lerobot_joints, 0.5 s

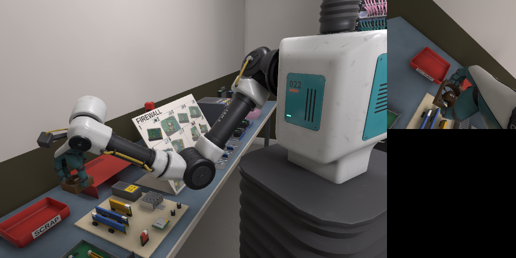R joints 37 5 93 -25 -103 40, 545 -344 148, 0 0 -100, 59 -81 -1, 54, tips 15 13 124, 23 82 125, 6 82 125, -10 43 56, -22 42 51. Torso joints 395. Base. Camera 474 304 479, -40 -85 -34, -89 45 -6
{"j1.pos": 36.7, "j2.pos": 4.7, "j3.pos": 92.7, "j4.pos": -25.1, "j5.pos": -102.7, "j6.pos": 40.3, "grip.pos": 57, "thumb_x.pos": 15.0, "thumb_y.pos": 13.0, "thumb_z.pos": 124.4, "index_x.pos": 23.5, "index_y.pos": 82.4, "index_z.pos": 125.5, "middle_x.pos": 5.9, "middle_y.pos": 82.5, "middle_z.pos": 125.3, "ring_x.pos": -10.4, "ring_y.pos": 43.4, "ring_z.pos": 55.6, "little_x.pos": -22.0, "little_y.pos": 42.0, "little_z.pos": 50.8, "t1.pos": 395.1, "forward.pos": 0.0, "left.pos": 0.0, "turn_left.pos": 0.0}

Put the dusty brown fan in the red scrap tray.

{"j1.pos": 36.5, "j2.pos": 4.3, "j3.pos": 93.3, "j4.pos": -25.7, "j5.pos": -103.0, "j6.pos": 40.1, "grip.pos": 41, "thumb_x.pos": 15.0, "thumb_y.pos": 37.0, "thumb_z.pos": 120.4, "index_x.pos": 22.7, "index_y.pos": 70.1, "index_z.pos": 124.4, "middle_x.pos": 6.9, "middle_y.pos": 70.5, "middle_z.pos": 123.3, "ring_x.pos": -10.6, "ring_y.pos": 43.7, "ring_z.pos": 55.4, "little_x.pos": -21.5, "little_y.pos": 41.5, "little_z.pos": 51.1, "t1.pos": 395.1, "forward.pos": 23.4, "left.pos": -32.2, "turn_left.pos": 0.0}
